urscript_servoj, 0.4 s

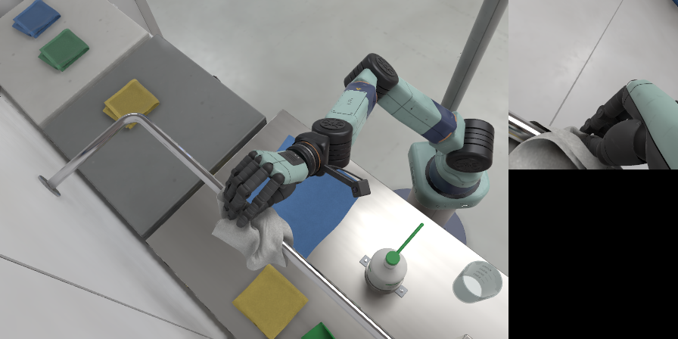R joints -75 -51 -65 63 -142 20 71, 389 -550 652, 69 -71 -11, 7 -8 99, 0, tips 15 40 125, 22 52 126, 3 50 126, -13 47 122, -28 48 109. Camera 616 -443 1295, -43 -12 -90, 1 99 -14
servoj([-1.3017, -0.8819, -1.1334, 1.1008, -2.4775, 0.3420, 1.2338])
rq_move(255)
set_thumb([0.015, 0.040, 0.125])
set_index([0.022, 0.052, 0.126])
set_middle([0.003, 0.050, 0.126])
set_ring([-0.013, 0.047, 0.122])
set_little([-0.028, 0.048, 0.109])

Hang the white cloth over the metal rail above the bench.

servoj([-1.3097, -0.8844, -1.1377, 1.0909, -2.4805, 0.3369, 1.2306])
rq_move(189)
set_thumb([0.015, 0.024, 0.124])
set_index([0.021, 0.068, 0.127])
set_middle([0.005, 0.066, 0.125])
set_ring([-0.013, 0.069, 0.122])
set_little([-0.029, 0.070, 0.109])
